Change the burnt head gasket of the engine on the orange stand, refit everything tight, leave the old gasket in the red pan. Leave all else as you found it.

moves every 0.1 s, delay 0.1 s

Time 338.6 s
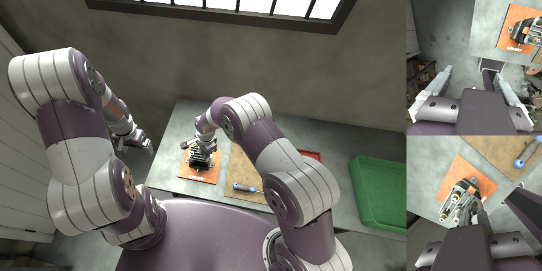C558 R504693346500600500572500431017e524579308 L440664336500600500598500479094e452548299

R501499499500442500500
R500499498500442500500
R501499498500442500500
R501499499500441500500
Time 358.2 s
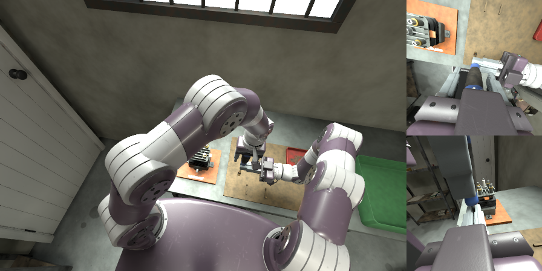C558 R541689332402507521521500598006e596615316 L544674331500600500598500479060e507565303

hold
L499499499500500500460
L499499499500500500460
L499499499500500499460
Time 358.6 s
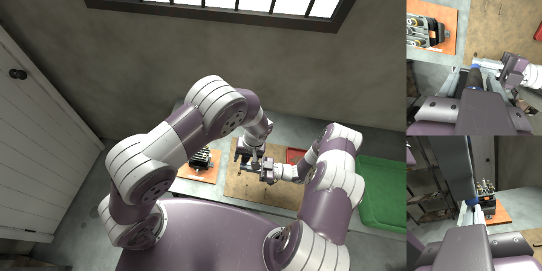C558 R541689332402507521521500598006e596615316 L544674331500600500598500479032e507565303

L499499499500500499468
hold
hold
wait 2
R499499499500500500534
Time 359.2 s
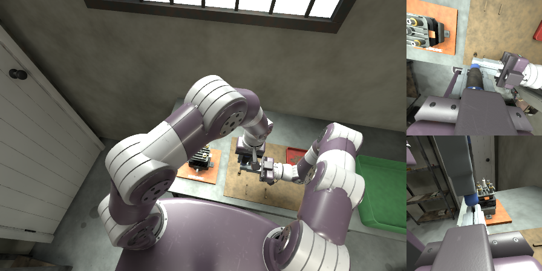C558 R541689332402508521521500598006e596615316 L544674331500600500598500479031e507565303

hold
hold
hold
R503499498
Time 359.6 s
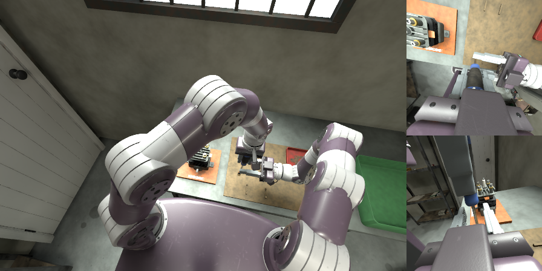C558 R541689332402508521521500598040e596615316 L544674331500600500598500479031e507565303

R511498497
R521497495
R532496492
R533497492
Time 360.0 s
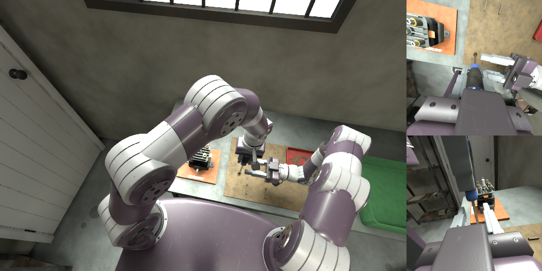C558 R550688330402507521521500598040e603614311 L544674331500600500598500479031e507565303

R526497493
R514498496
R505498498
R500499499
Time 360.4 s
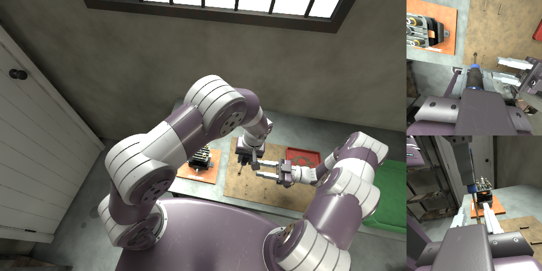C558 R558687328402507521521500598040e607614308 L543674331500600500598500479031e506565303

hold
hold
L497488500500501499500
L495476501500503497500
